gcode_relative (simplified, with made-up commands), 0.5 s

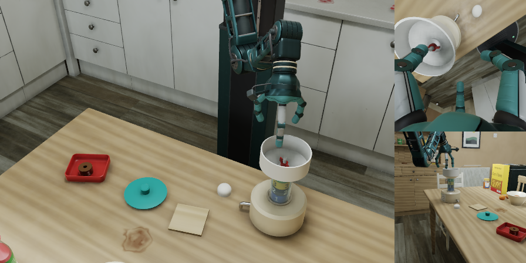R 348 329 289, 0 0 -100, -89 -46 0, 105, tips 0 -76 153, 46 27 152, -46 27 152. Camera 1232 670 1009, -64 -44 -63, -56 83 -1

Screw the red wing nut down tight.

G91 G1 X51.6 Y46.5 Z0.2 A0.0 B0.0 C0.5 S83.8
M100 (thumb) 0.0 22.2 0.1
M100 (index) -4.8 -2.4 0.0
M100 (middle) 4.8 -2.4 0.0
